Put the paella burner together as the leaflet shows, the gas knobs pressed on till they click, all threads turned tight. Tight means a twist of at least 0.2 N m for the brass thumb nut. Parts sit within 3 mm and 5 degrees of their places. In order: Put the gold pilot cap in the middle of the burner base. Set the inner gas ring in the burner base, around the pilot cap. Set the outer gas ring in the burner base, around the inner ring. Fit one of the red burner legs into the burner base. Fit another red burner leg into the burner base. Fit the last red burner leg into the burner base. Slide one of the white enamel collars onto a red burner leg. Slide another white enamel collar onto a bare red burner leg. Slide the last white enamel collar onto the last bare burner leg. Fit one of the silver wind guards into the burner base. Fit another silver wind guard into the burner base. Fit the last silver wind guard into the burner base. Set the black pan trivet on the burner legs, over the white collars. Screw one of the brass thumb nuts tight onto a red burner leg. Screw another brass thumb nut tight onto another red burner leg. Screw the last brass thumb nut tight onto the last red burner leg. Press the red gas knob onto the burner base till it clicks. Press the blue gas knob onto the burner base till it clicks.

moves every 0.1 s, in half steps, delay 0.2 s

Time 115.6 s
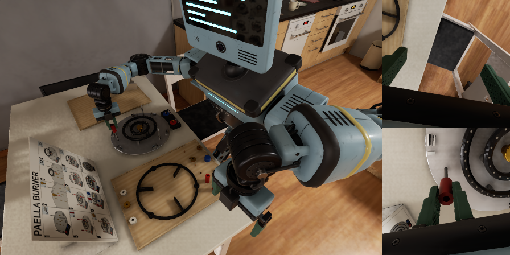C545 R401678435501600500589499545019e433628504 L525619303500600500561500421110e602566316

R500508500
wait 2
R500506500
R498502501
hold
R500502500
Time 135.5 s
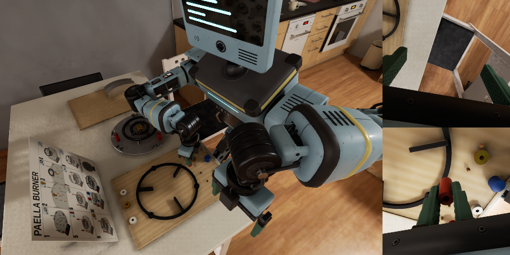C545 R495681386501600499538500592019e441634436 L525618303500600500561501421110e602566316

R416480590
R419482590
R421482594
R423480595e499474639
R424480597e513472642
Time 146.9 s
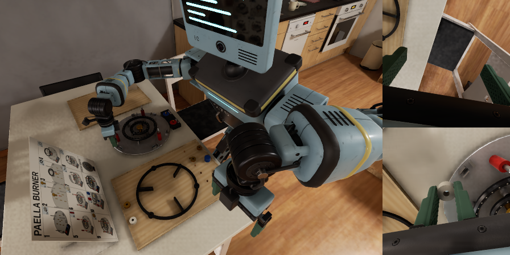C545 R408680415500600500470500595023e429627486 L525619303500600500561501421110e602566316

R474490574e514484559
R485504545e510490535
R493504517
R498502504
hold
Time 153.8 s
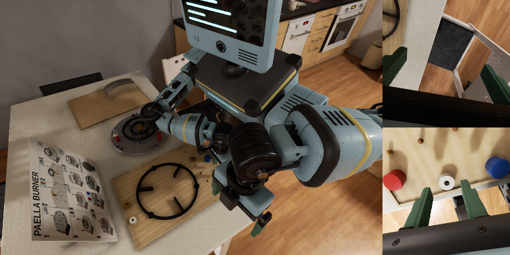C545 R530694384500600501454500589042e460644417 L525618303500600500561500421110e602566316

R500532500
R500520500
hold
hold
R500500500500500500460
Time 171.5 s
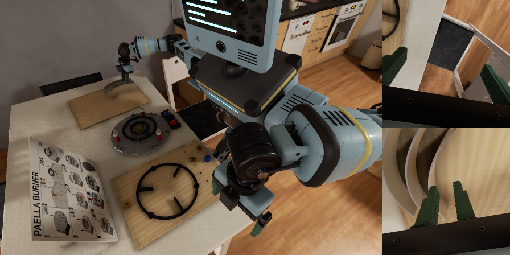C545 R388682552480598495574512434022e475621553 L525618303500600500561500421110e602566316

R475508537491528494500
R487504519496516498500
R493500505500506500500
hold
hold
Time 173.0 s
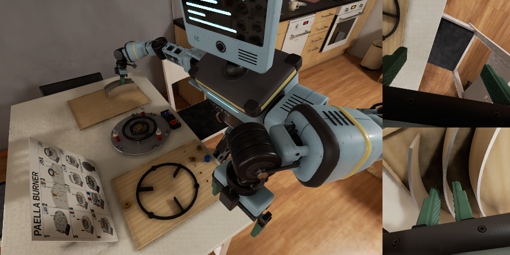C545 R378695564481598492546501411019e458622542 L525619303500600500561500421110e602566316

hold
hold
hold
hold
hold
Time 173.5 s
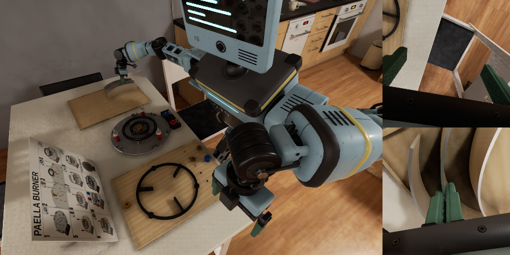C545 R378695564481598492546501411003e458622542 L525619303500600500561500421110e602566316

R500480500
R500460500
R500446500
R501442494
R506442481500496500500
R509448460500494500500
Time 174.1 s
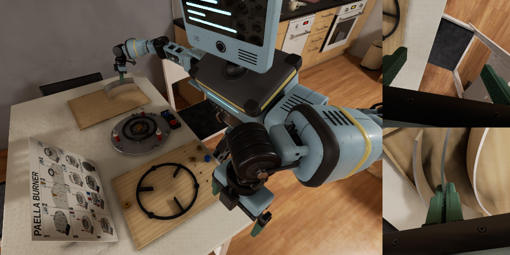C545 R378687564481598492546501411003e460621543 L525618303500600500561500421110e602566316

R517468430500490500500e533504523
R525490402499484498500e533506523
R528498390499482498500e528504519
R528498386499482498500e517500510
R529500385499482498500e508502504
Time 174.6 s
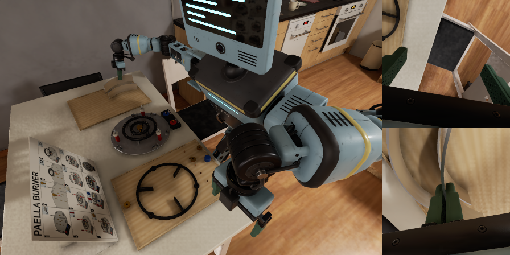C545 R381677549482598490553501415003e468621549 L526619303500600500561500421110e602566316

R529500385499482498500
R529500385497482499500
R529500385497482499500
R529500385499482498500
R531498383499482498500
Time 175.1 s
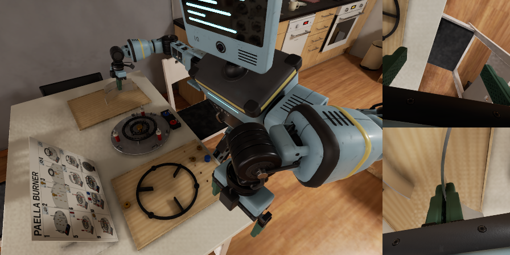C545 R389677517485598488566501425003e469621550 L525619303500600500561500421110e602566316

R529498385498484501500
R527504389498484501500
R525526407499486498500
R519548429499488498500
R510552459
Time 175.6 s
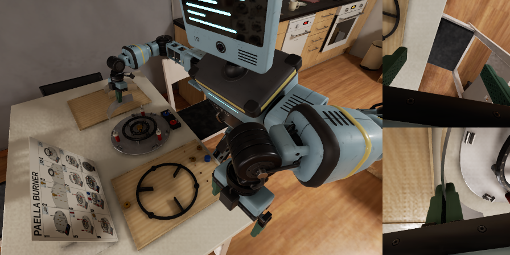C545 R396677485487598485578501437003e461620544 L526618303500600500561500421110e602566316

R504544485498498501500
R502526499
hold
hold
hold
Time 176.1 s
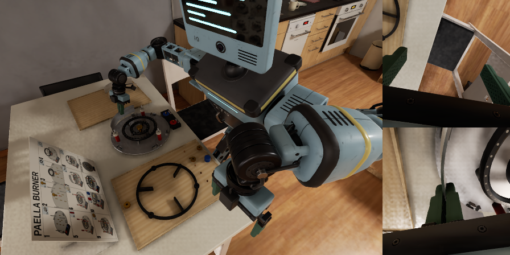C545 R399688475488598484581500441003e456621540 L525619303500600500561500421110e602566316

R500502500500502500500
R500506500499506498500
R500510500499508498500
R500510500499508498500
R500510500499506498500
R500510500
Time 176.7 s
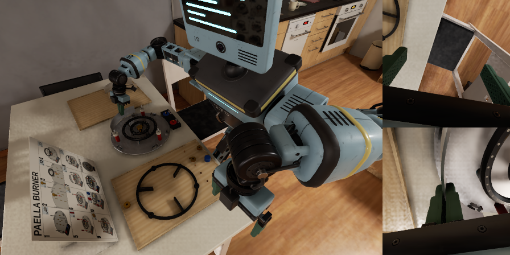C545 R399690475488598484579500438003e456621540 L525619303500600500561500421110e602566316

R500510500
R500510500
R500510500
R500510500
R500508500
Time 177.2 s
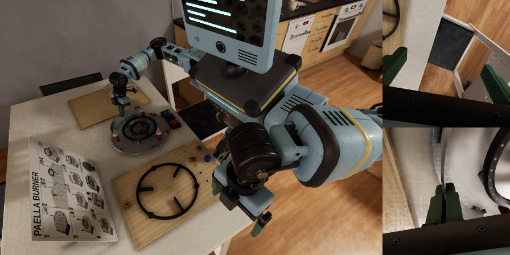C545 R399693475488598484577499436003e455621540 L525619303500600500561500421110e602566316

hold
hold
R500502500500500500511
hold
hold
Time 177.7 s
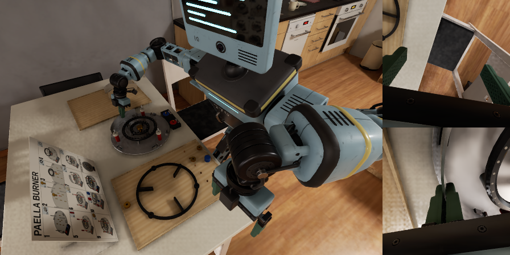C545 R399694475488598484577499436003e455621539 L525619303500600500561500421110e602566316

hold
R502496499
R500478500
R498458504500502500500
R496452522498522497500
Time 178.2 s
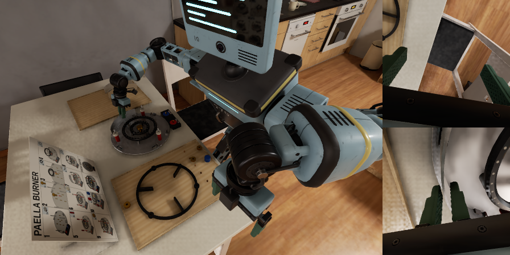C545 R399694475488598484577499436014e455621539 L525619303500600500561500421110e602566316

R492460545495548493500
R486476561493566493500
R485492569490574492500
R485502574490578492500
R484502575490578492500
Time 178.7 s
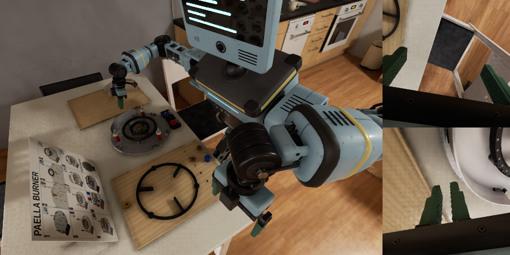C545 R397684486486598484547493412014e460620544 L525619303500600500561500421110e602566316

R484500575490578492500e525502519
R484500575487578492500e526502516
R485500574485578493500e526500516
R485500574488578494503e525500514
R485500574487578495500
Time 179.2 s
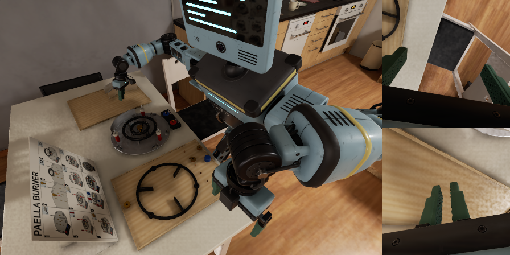C545 R393684507482597486473481406014e469619550 L525619303500600500561501421110e602566316

R485502574485578493500
R485500574484578494500
R484500572484576494500
R484500575484576494500e508504504
R484500575482578495500e508508504
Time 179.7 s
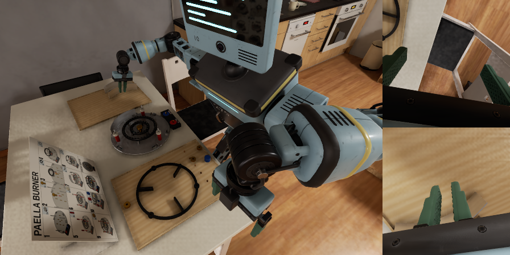C545 R389684528477597488415474454017e475618553 L525619303500600500561500421110e602566316

R485500574482578495500
R485500574482576495500
R484500572479576495500
R484500572479576495500
R484502572481576496500
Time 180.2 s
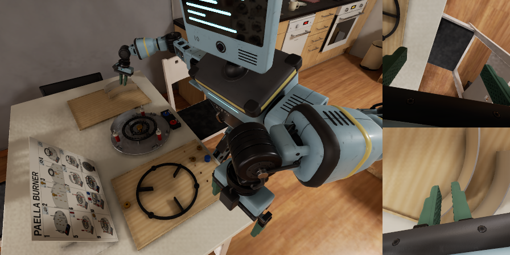C545 R385684548473596489407477528017e476619553 L525618303500600500561501421110e602566316

R485502574479576498503
R484500572479574498500e479508490
R485498566481570496500e476510487
R489500554483554497500e476510487
R492500537489536498500
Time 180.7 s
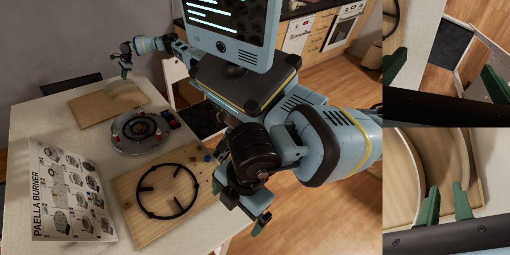C545 R381684569468594491450492586020e472619551 L526619303500600500561500421110e602566316

R495500518494520499500
hold
hold
R496514501
R490528500501498502500
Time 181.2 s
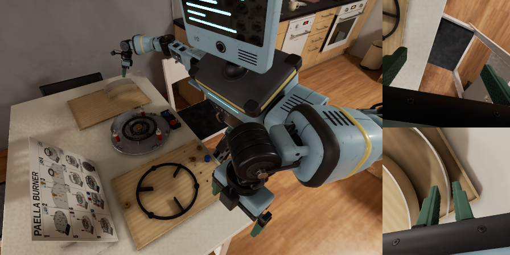C545 R380684575467594491473499596020e467621549 L525619303500600500561500421110e602566316

R488534496
R489534498
R489532498
R491526497
R494514499
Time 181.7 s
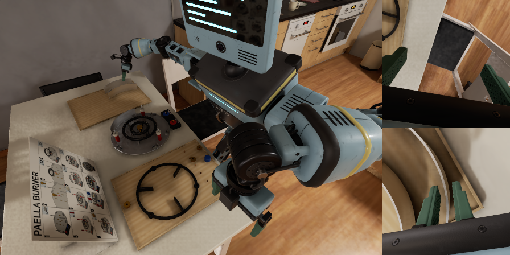C545 R377692575467594492472499596020e463622546 L525619303500600500561500421110e602566316

R497504499
hold
R500500500500500500480
hold
hold
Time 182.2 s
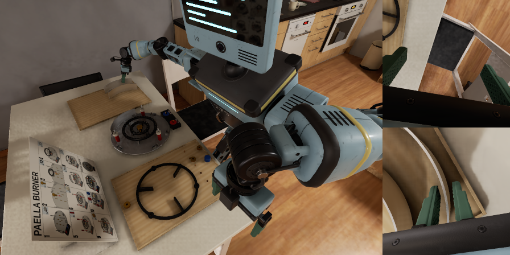C545 R376694575466594492472498596020e460623544 L526619303500600500561500421110e602566316

hold
hold
hold
R500480500
R500458500
R500444500
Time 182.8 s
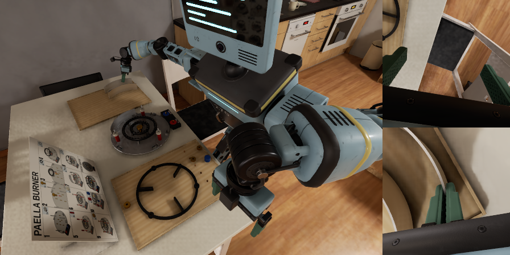C545 R376694575466594492472498596003e460623543 L525619303500600500561500421110e602566316

R500438500
R502436499
R503436493500498500500
R507436475503490498500
R511438453507478495500
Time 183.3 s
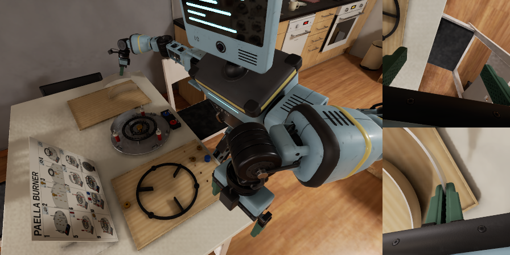C545 R376680574467594492472499596003e464620547 L525619303500600500561500421110e602566316

R521458425511466495500
R528482400513456494500
R532496388511450492500e521502512
R533502382510446490500e505504504
R533504382509446489500e496500498
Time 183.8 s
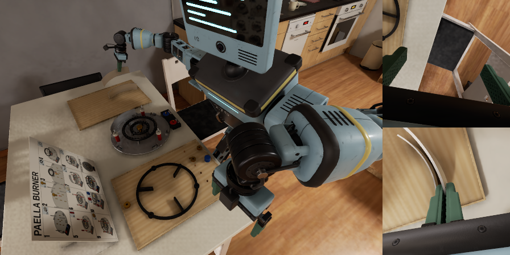C545 R381667558473596492449493586003e471618551 L525619303500600500561500421110e602566316

R534504381509444489500e491500494
R534504381508444490500
R533504380505446489500
R533504380505446489500
R533502382503444491500
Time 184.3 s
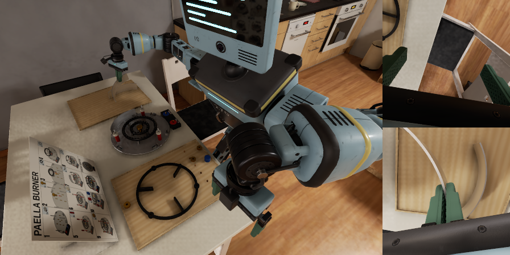C545 R389667526486599491413492548003e470618551 L525619303500600500561500421110e602566316

R534502384500444490500
R534502384499446488500
R533502382498446490500
R533502382496446491500
R534500384496446491500
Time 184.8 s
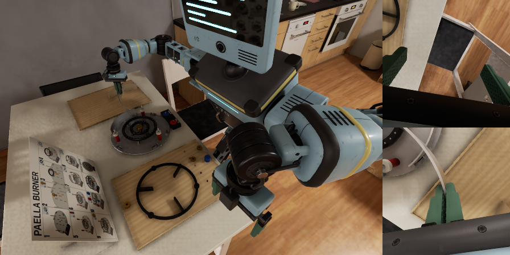C545 R398668493501600491400501497003e459618543 L525618303500600500561500421110e602566316

R534500384494446492500e443504440
R532500385493446490500e446500433
R532500385492446491500
R534502384489446491500
R532500385489448491500
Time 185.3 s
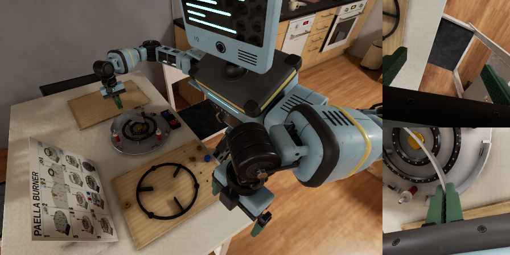C545 R406668460515598490416508447003e444620527 L525619303500600500561500421110e602566316

R532500385486448490500
R533504387486448490500
R530520399487454492500
R523542418488464494500
R515564451491478497500
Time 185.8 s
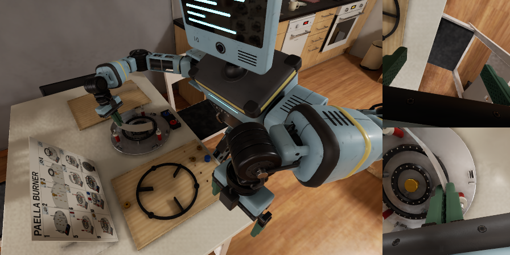C545 R415669428529595490454505411003e432623502 L525618303500600500561500421110e602566316

R506576481494492499500e501526487
R501568497e502520496
R500548500
R500528500
hold
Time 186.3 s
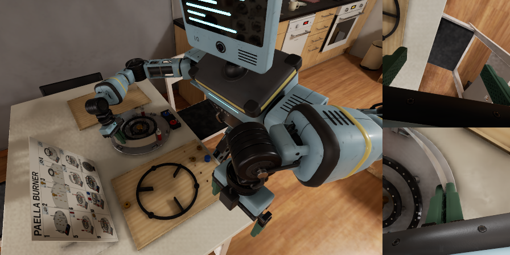C545 R418685416533594490471500404003e430629492 L525618303500600500561500421110e602566316

hold
hold
R499500503
R499504503502502499500
R498508501
R498510501
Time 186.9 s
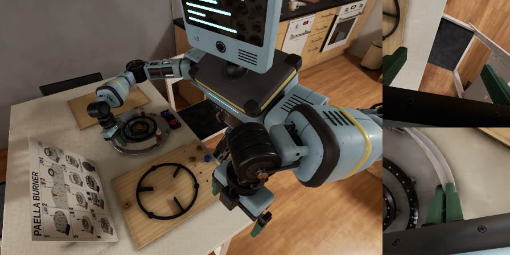C545 R418689416533594490471500404003e430631492 L525619303500600500561500421110e602566316

R498510501
R500510500
R500510500
R500512500
R501516502
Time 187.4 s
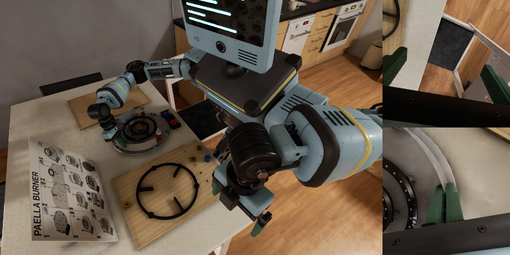C545 R418691416533594490470501405003e430632491 L526618303500600500561500421110e602566316

R501518502
R499516503
R498500501500500500500
hold
hold
